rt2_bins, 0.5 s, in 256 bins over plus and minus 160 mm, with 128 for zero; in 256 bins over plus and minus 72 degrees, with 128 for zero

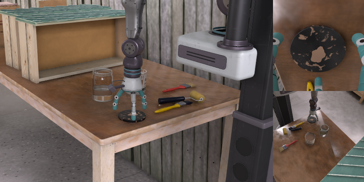R 340 165 29, 1 0 -100, 87 -49 1, 112, tips 0 -64 125, 54 31 125, -54 31 125. Camera -637 923 524, 74 -59 -32, -62 -79 3

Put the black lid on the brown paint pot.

0 127 128 119 128 128 128 10 128 130 128 126 127 128 129 127 128
